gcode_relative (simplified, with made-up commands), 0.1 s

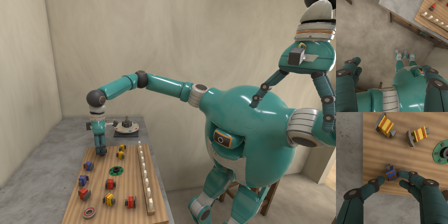R 566 -350 851, 0 0 -100, 18 98 0, 30, tips 0 -24 146, 12 23 146, -12 23 146. L 301 219 1180, 0 0 -100, 0 -100 0, 126, tips 0 75 145, 12 -74 147, -12 -74 147. Base. Camera 736 333 1286, -59 -73 -34, -80 60 8

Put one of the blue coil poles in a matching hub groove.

T1 G91 G1 X0.0 Y0.0 Z0.0 A0.0 B0.0 C0.0 S22.3
T1 M100 (thumb) 0.0 8.7 -0.5
T1 M100 (index) 0.0 -10.5 0.3
